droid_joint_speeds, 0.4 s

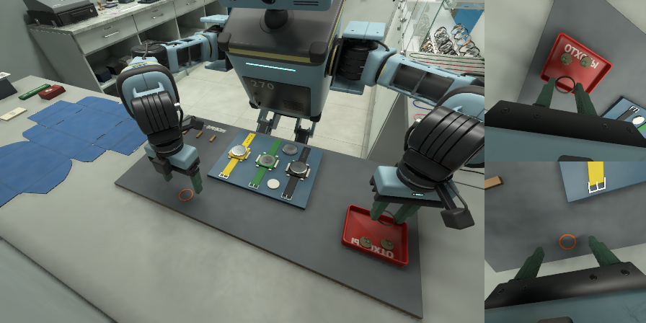R joints 130 9 -91 60 -83 94 -129, 624 -56 58, 0 0 -100, 0 100 0, 86. L joints 123 63 -77 94 -89 103 48, 526 403 68, 0 0 -100, 29 -96 0, 38. Torso joints 325. Base. Camera 869 262 493, -61 -35 -71, -45 89 -5

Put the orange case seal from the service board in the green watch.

[-0.04, -0.06, -0.02, -0.12, -0.03, -0.03, -0.06, 0.26, 0.03, 0.02, -0.08, -0.05, 0.00, -0.05, -0.22, 0.67, 0.004, 0.000, 0.000, 0.000]
